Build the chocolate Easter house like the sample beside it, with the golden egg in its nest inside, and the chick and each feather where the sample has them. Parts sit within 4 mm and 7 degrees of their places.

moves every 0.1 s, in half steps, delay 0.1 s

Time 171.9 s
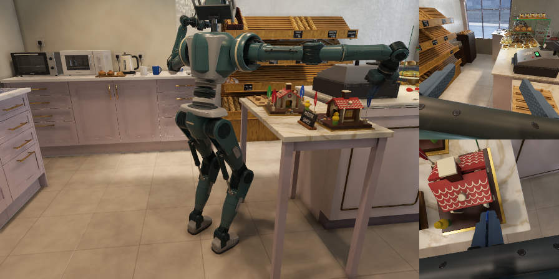C520 R678558540495589546599500512001e608511532 L512471747593512534530523408110e439535734

R502508501
R501518498502500501500
R501524498
R501526498
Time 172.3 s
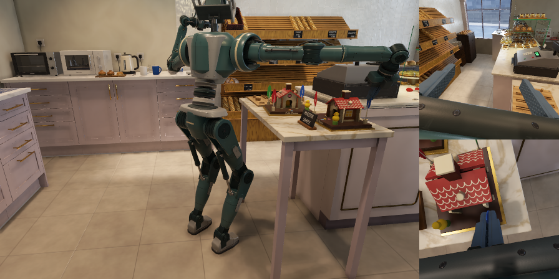C520 R678561539494588547599500512001e608511532 L512471747593512534530523408110e439535734

R501522498
R499518497
R499514497
R500510496
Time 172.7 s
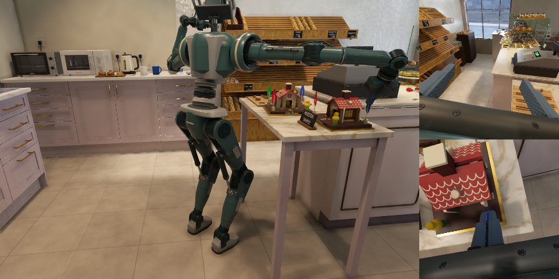C520 R678565539494588547599500512001e609512533 L512471747593512534530523408110e439535734

R501506498
R501506498
hold
R501502498498500499529
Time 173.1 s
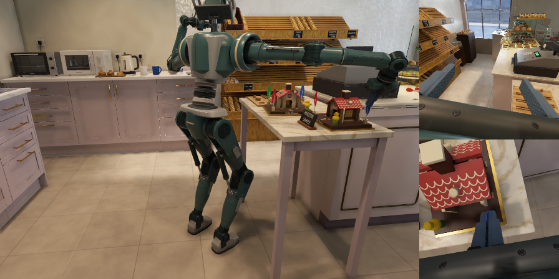C520 R678567539494588547599500512001e609512533 L512471747593512534530523408110e439535734

hold
hold
hold
hold
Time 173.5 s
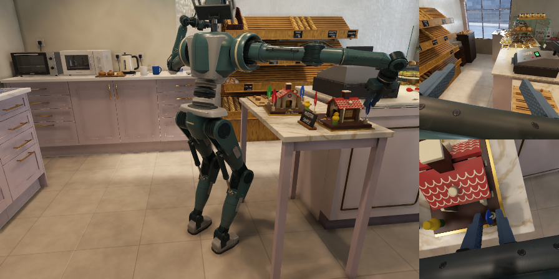C520 R678567539494588547599500512027e609512533 L512471747593512534530523408110e439535734

hold
R500496500
R501476494
R501454489
